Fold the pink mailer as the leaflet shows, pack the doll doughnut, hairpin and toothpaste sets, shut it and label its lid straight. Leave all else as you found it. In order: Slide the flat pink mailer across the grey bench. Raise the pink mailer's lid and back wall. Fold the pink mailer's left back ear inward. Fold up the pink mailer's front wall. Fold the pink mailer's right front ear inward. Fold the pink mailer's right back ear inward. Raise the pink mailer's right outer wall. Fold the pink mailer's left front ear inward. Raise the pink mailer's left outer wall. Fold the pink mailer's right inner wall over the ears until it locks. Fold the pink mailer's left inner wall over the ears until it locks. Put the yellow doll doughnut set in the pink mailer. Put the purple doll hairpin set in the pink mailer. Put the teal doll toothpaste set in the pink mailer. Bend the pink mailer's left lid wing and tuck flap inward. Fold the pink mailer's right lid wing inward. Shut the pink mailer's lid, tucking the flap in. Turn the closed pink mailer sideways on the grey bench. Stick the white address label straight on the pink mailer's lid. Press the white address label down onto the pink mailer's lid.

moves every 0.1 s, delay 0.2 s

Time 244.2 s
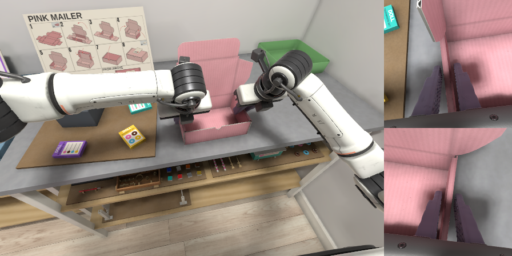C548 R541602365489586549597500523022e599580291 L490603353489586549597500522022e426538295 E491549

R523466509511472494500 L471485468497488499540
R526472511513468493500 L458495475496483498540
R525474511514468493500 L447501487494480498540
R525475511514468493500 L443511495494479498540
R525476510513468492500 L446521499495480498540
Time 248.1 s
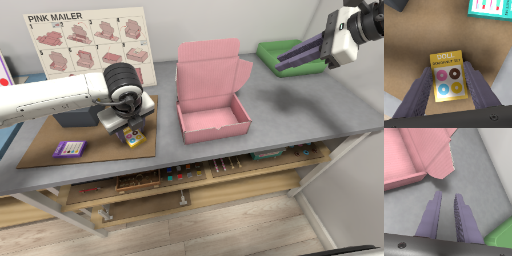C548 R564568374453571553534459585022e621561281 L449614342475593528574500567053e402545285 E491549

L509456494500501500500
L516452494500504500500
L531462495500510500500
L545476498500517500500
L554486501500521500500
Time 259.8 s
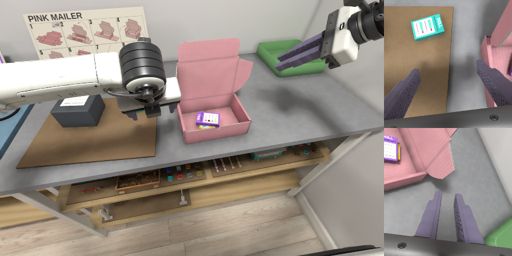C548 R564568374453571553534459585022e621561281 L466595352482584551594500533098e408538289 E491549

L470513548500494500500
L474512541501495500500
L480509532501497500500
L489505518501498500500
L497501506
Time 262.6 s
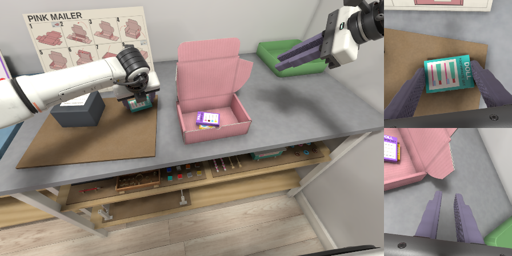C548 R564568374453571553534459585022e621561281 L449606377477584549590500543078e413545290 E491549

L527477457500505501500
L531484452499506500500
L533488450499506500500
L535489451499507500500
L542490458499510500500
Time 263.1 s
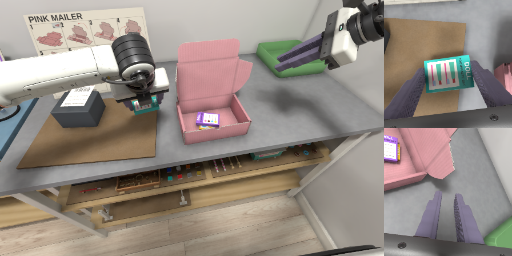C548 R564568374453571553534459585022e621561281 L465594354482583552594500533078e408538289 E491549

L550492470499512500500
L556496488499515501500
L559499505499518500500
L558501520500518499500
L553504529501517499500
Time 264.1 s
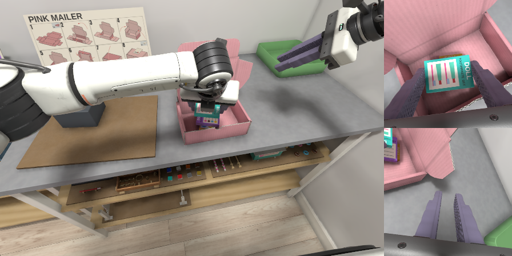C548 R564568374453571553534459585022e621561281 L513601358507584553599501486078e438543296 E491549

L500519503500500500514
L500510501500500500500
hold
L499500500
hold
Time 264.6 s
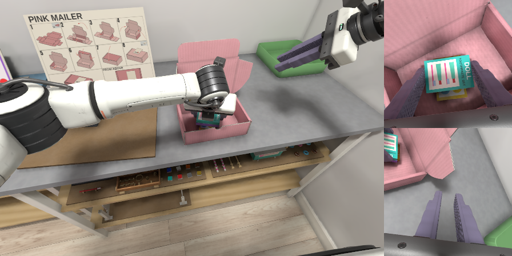C548 R564568374453571553534459585022e621561281 L513609360507584554599500486092e439547296 E491549

hold
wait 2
L500486493
L499471486500500500460e492482501
L490463483498498500460e487475501
Re500502500 L478463483494497500460e481478499
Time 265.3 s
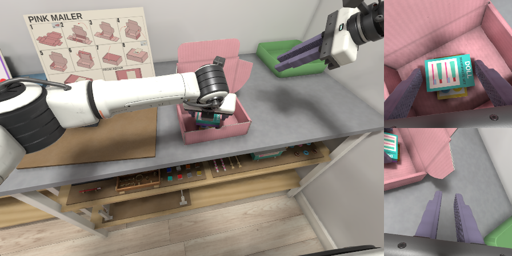C548 R564568374453571553534459585022e621561280 L513605358508584554599500486092e437543296 E491549

L464468485491495501500
L454473488489494501500
L455478492489494501465
L463482497491495501500
L477490509494496501500
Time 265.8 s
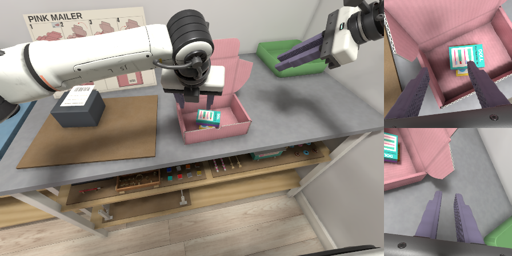C548 R564568374453571553534459585022e621561281 L496587350504590543600499494045e423534294 E491549

L490497521
L498500526
L500500524
L500500515500500500500
L501500506500500500460
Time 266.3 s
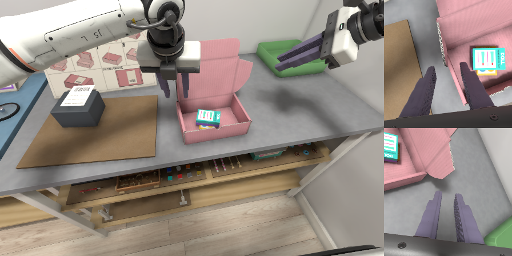C548 R564568374453571553534459585022e621561281 L488583358501593536600500498042e425532294 E491549

L501500502500500500460
L500500501501500500460
hold
L500500500500500500477
hold
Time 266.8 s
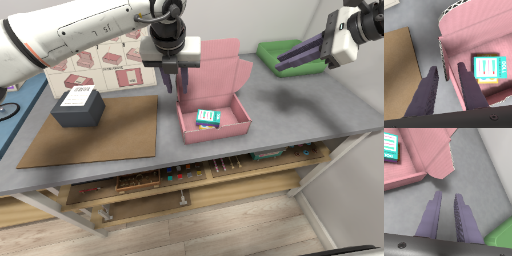C548 R564568374453571553534459585022e621561281 L488583361501593536600500498013e426532294 E491549

hold
hold
R487489504498499503478 L501505494510500502500
R474478508496497506500 L503509487521500505500
R462469510495496508500 L502512485524500505500
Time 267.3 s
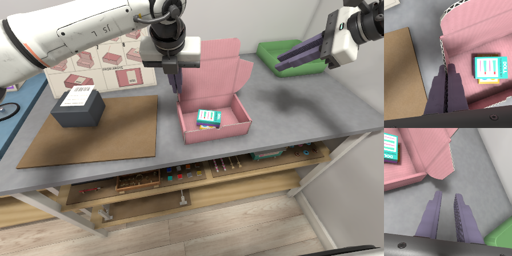C548 R561566375451570552534461585022e619561283 L488584361500591542600501498002e424532294 E491549

R456467510495496510500 L502512487521500504500
R449475505496496508500 L502508492513500503500
R444486497498497506500
R442498489
R445507483500500501500e481512509
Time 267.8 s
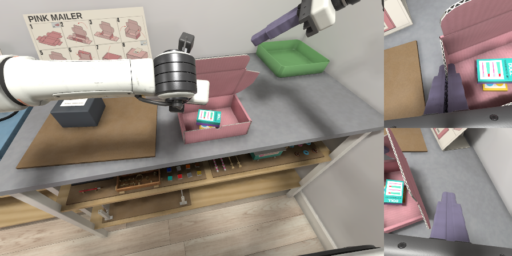C548 R536552377438566542532473591000e604557299 L489588355494573568600508500002e420535293 E491549

R453512482
R465512482
R484512475
R501512468
R507513471
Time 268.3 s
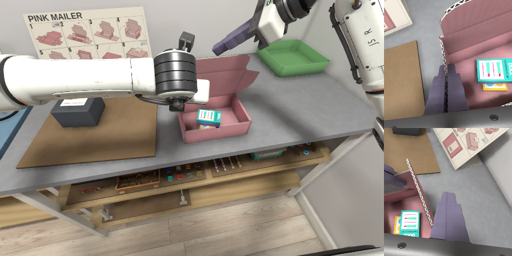C548 R514558366438566542533473591000e598563301 L490588355494573568600508500002e420535293 E491549

R505516478
R504523484
R503530489 L497500502498498501500
R502530495
R502525500
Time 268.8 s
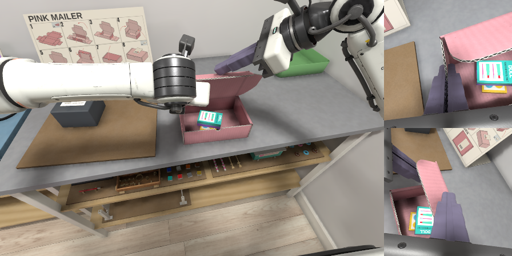C548 R516566356437564543533472590000e607569292 L490588355496572570600507498002e419535293 E491549

R501522503
R501521504
hold
R501508502 L497500502
R504494500
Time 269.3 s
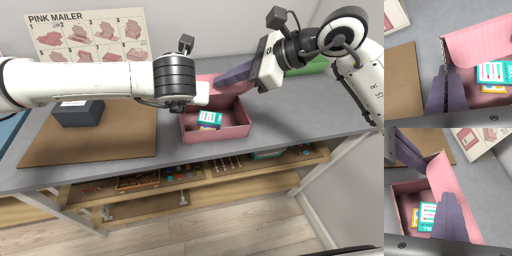C548 R516573356437565543533473590000e608572289 L490588355496573569600507499002e419535293 E491549

R511481499
R525473505500500498500
R538473513500498496540
R546482519501492488540
R550494523502486480540
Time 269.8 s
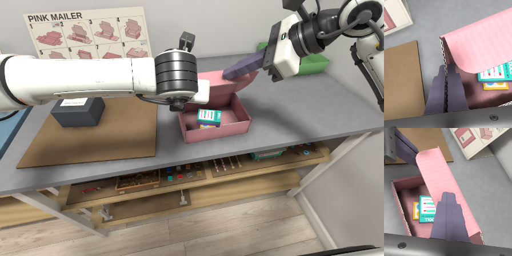C548 R526564358439567541531472591000e611565290 L489588355494573568600508500002e420535293 E491549

R549502524502483476540
R547507525502482474530
R541517524501485477500
R533527522501489482500
R520534517502494489500
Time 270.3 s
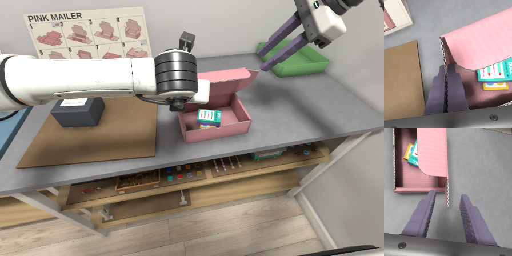C548 R552566371461588528489465593042e607551299 L490588355494573568600508500002e420535293 E491549

R508534512
R502522506
R501507502500500499500
hold
hold
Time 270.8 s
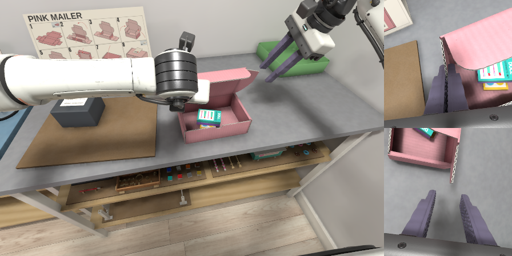C548 R558578377468591527480466592042e606553298 L489588355494573568600508500002e420535293 E491549

hold
hold
R499500500
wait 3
R490506500502500501494e497509500
R480512501503500501500e495513500
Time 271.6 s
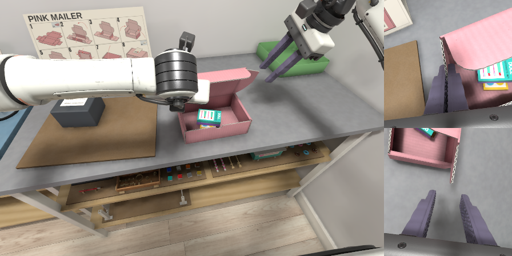C548 R558578377468591527480466592042e606553298 L490588355494573568600508500002e420535293 E491549

R477514501
R480511501
R487507501
R494503500
hold
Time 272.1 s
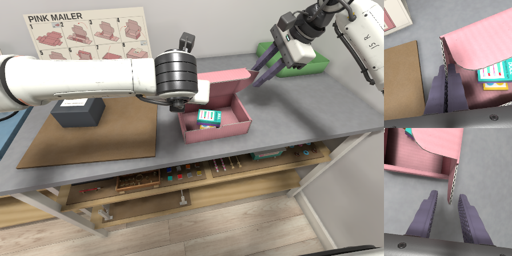C548 R548584377467590529480463591036e603558299 L490588355494573568600508500002e420535293 E491549

hold
R500500500500500500464
hold
hold
hold
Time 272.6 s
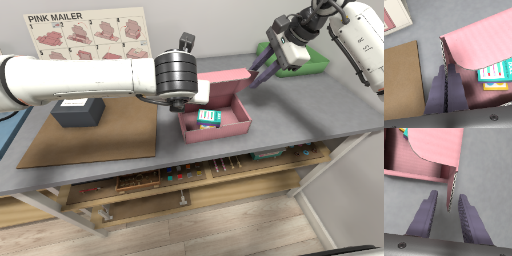C548 R547585377467590529480463591024e603558299 L490588355494573568600508500002e420535293 E491549

hold
R500500501
hold
hold
R500501498500508504500 L501501501499499499500
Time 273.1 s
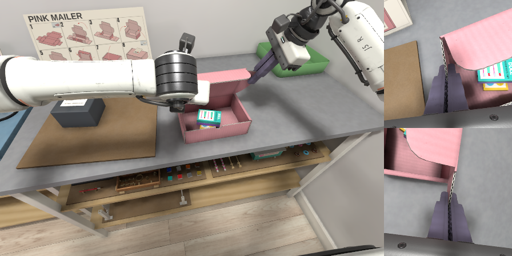C548 R547585377468590529480464591002e602558300 L490588355494573569600508500002e420535293 E491549

R500502496500517507500 L503501502500497498500
R500503495499524510500 L504501503500495498500
R498504497499529512500 L504501504499494498500
R496504499499531513500 L504501506500494498500
R495504500499531514500 L505501507500494498500
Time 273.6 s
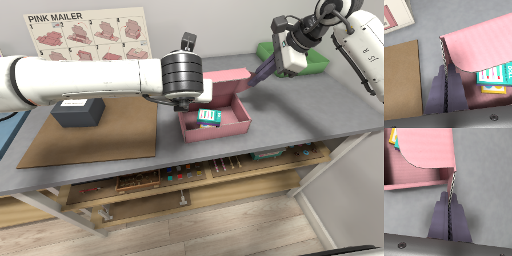C548 R547586375467587538518466592002e607562295 L490588357491572568600506508002e423536294 E491549

R494504502498531514500 L505501508499494497500
R493503503498531514500 L504501508499494497500
R491503504499531514500e492515499 L504501508499494497500
R490503506499531514500 L504501509500494497500
R490502507500531514500 L505501510501494497500
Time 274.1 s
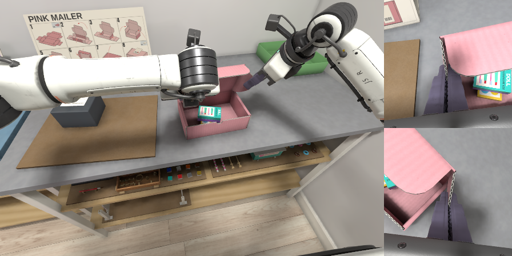C548 R544588375474582551574482565002e606569292 L492588361484572568598502521002e430537295 E491549

R490504508502529515500 L505503509504494498500
R493509510512521515500 L505509508512495501500
R497515511521512514500 L506515508521496504500
R501516509524504511500 L506518504522497505500
R502514505521500507511 L505516501519499504500e524499500
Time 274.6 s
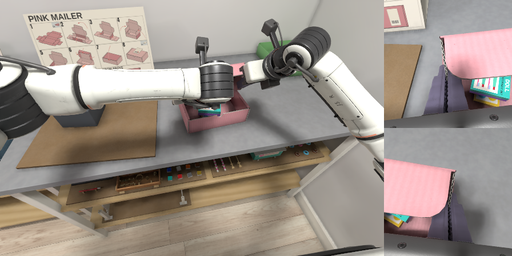C548 R540592380480567572597502526002e604580286 L494591366475556579595497532002e440541296 E491549

R501508502512499504500e507514475 L503510500510501502500e516490500
R500503501504500501500e500503491 L502504500502501500500
Re499499499
hold
hold
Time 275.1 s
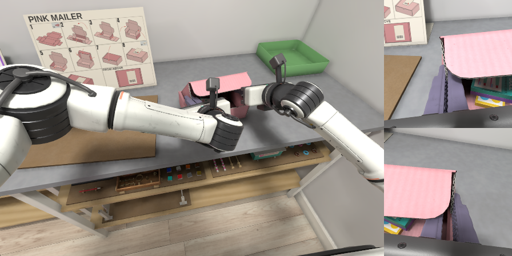C548 R541595381475549584596504526013e608586275 L496595367471539587594496533002e447541296 E491549

hold
R505497484
R510494469
R512491464498499498500 L499502500
R513491468494498496500
R517491480486497490500
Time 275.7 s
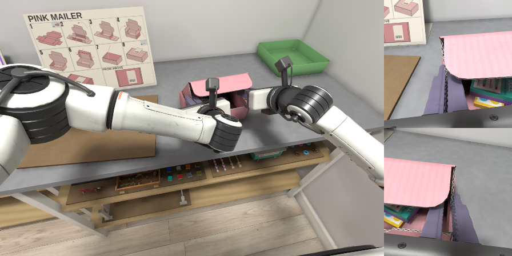C548 R543593372475550583596503527013e615583269 L496595366472539588594495533002e446541296 E491549

R519489491479494484525
R517485495478489480500
R512481495482485479500
R503479496489479479500
R496478498496474480500
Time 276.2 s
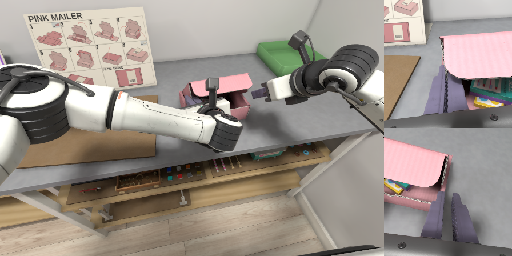C548 R552586364483577562591487540027e615568283 L496595366472539588594495533002e446541296 E491549

R493478500499472481500
R493478501499472482500
R492478500499472482500
R489479500500472483500e492474515
R478484501503471490500
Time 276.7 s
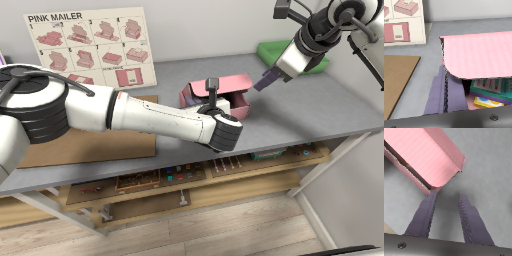C548 R550574363487586549550463578038e609557295 L496595366472539588594495533002e446541296 E491549

R465490502505471498500
R451497503506470505500
R444500503506471511500
R449502502506475512500
R460502502505480510500
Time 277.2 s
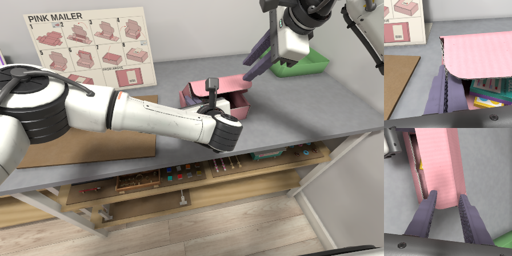C548 R531568363467584544498453588038e604555299 L496595366472539588594495533002e446541296 E491549

R477501502503488506500
R493500501
R499500500
hold
hold
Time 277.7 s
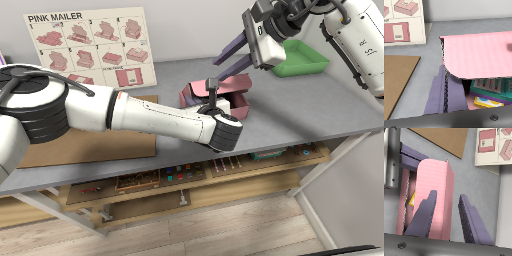C548 R517568364448576538483447583038e602559300 L496595366472539588594495533002e446541296 E491549

hold
R501508501499501500500
R501516501
R500516501500501500500
R500512502 L499502500499500501511
R500507502
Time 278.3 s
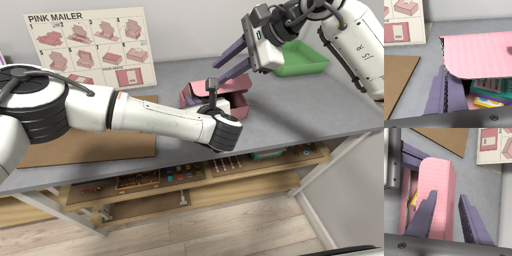C548 R517573364448576538484447584038e602561299 L496595366472539588594495533002e446541296 E491549

hold
R501501500
L499500501
hold
L500499498
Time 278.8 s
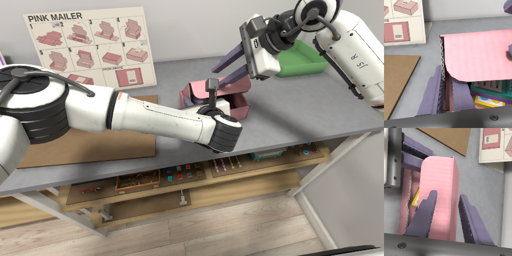C548 R517575364448576539484447583038e603562298 L496596366472540587594496532013e446541296 E491549

L504497486e505489500
Re500500500 L509495471e510484499
L511494461e511489499
Re499502500 L510495460499500499500e513486498
L500498472496501498500e500483499
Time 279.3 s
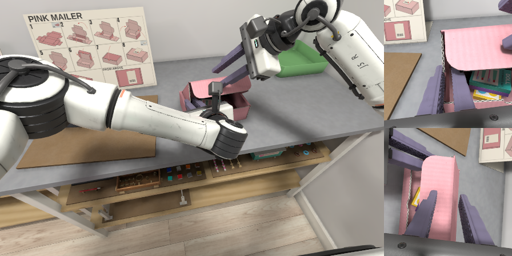C548 R517575364448576539484447583038e603561298 L498594358472540587595496532013e449537296 E491549

L488503488492502497500
L477506502487503495500
L472508511484505494500
L480507524485506494500
L490505535487505494500
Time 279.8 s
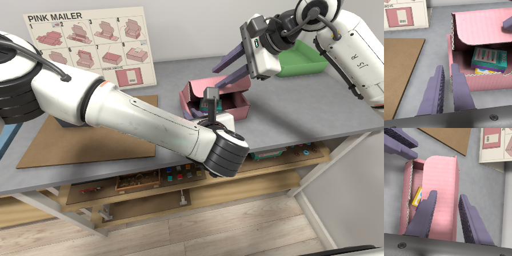C548 R517575364448576539484447583038e602562298 L493595349479554582596494528013e435529295 E491549

L496504539488505494500
L497505536489504495500
L498510521493503497500
L500515506
L500518499e502506501
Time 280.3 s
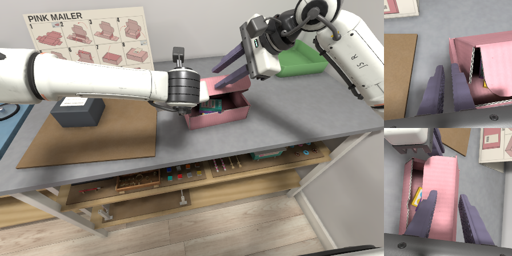C548 R517575364448576539484447583038e602562298 L488598367492573568597490522013e426531294 E491549

L500521497499500500500
L500521496
L500521496
hold
hold
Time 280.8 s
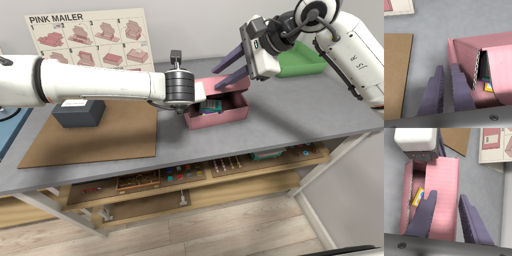C548 R517575365448576539484447583038e603562299 L489601368494571570597488521013e425533295 E491549

hold
hold
R500502504
hold
hold
R501502503
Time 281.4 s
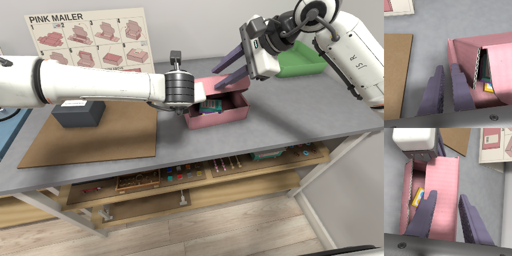C548 R517575365448576539484447583038e602562299 L489601368494571570597487521013e425533295 E491549

hold
hold
hold
R500513499
R500523497500501500500
R500525499
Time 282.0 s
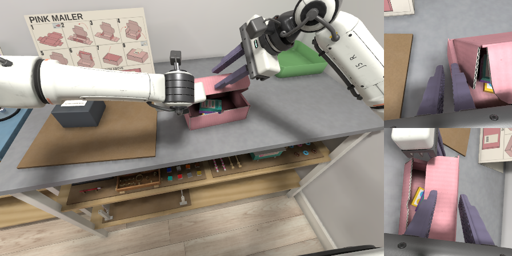C548 R517575365448576539485447583038e603563298 L489601368494571570597487521013e425533295 E491549

R499523503
R499520505
R499518506
R498515507
R498514506
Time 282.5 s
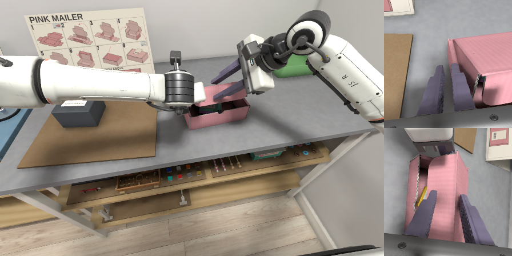C548 R517586365448576540485447583038e604567295 L489601368494571570597487521013e425533295 E491549

R499516503
R500517501
R501516500499500500500
R502515498498500499500
R506510495495499498500
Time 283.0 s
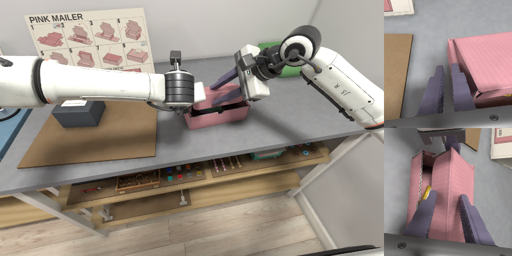C548 R517592365448576540485446583039e605570294 L489601368494571570597487521013e425533295 E491549

R509506493492497497500
R510504493492497496500
R508506494492497496500
R505510494493497497500
R502512495494498497500
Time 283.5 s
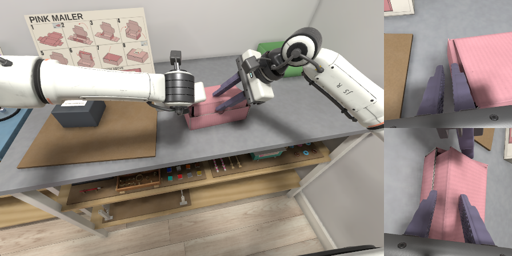C548 R520595361450581530479455587038e605568294 L489601368494571570597487521013e425533295 E491549

R501515496494498497500
R501517499495498498500
R501519500
R500518501
R500511501
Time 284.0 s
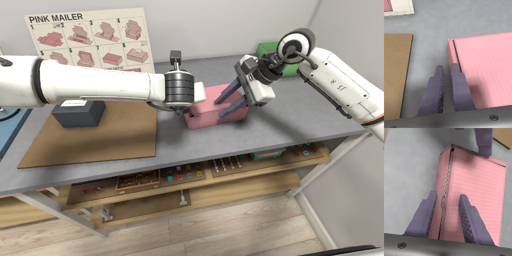C548 R521601359453586520474465590038e604569295 L489601368494571570597487521013e425533295 E491549

R500510501
hold
hold
R500496501498500499461 L500507496495500502487
R502483502497501500500 L500494497495500501500
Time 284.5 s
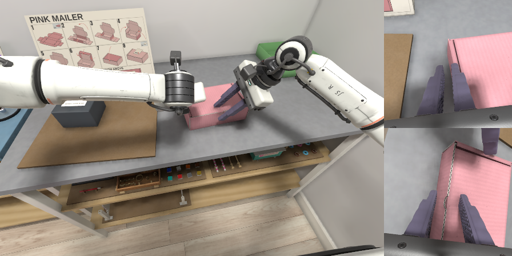C548 R521603359452585521474463589038e604569295 L489601368494571570597487521013e425533295 E491549

R509478509498504504500 L505487503496501498500
R519483515499508508500 L509484512497501494500
R530493522499512512500 L517492522496501488500
R536501527499514515500 L522501527495501483500
R530506522500511513500 L517506522497501486500
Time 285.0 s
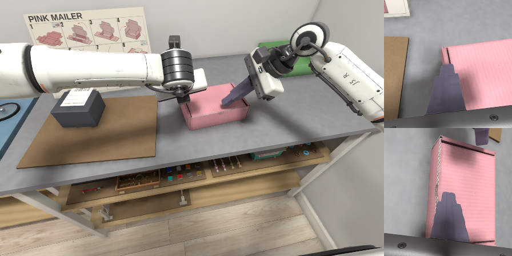C548 R530595364446581524489465593000e608567291 L493595373502576565596479521000e426532294 E491549

R518509513500507508500 L510509514499500492500
R508513506500504503500 L505513506500500496500
R503515503 L502515499
R503510505 L503510486
R506508510 L508509472
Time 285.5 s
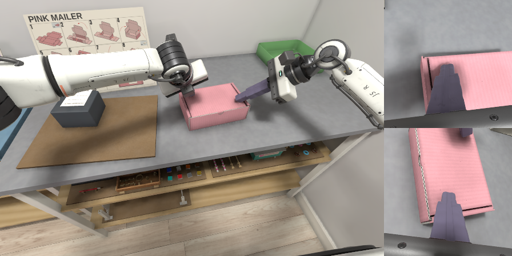C548 R539600371438572531505464593000e613570285 L498599380514576563592466521000e427538295 E491549

R507508514 L513509465e496496499
R506508516 L517509463
R503508517 L521509463
R499508518 L523509465
R495508518 L526509467
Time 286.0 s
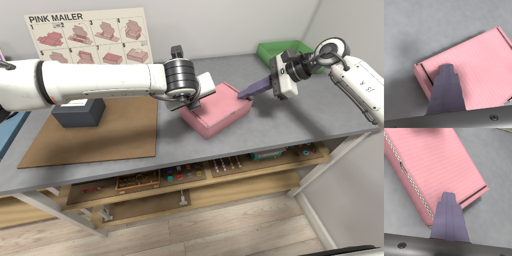C548 R542600378438572531505464593000e610569289 L504600364513575565592466521000e426536295 E491549

R492508516 L529509468
R488508513 L531509470e524502503
R484508510e485504510 L532509473e526501502
R483508507 L533509476e526501501
R484508504 L531509479e526505501
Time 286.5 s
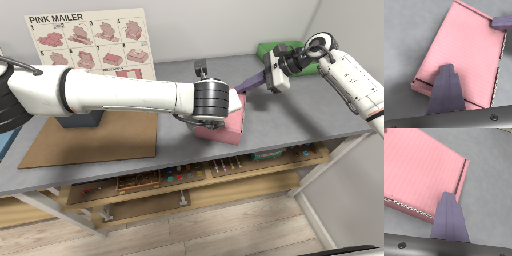C548 R538600386439573531505464593000e602569296 L519600349513575564592466521000e437536297 E491549

R490507502 L521509486
L509509492
R498508501
hold
R498505501 L503506495
R499492501499500500500 L503492495497502500500
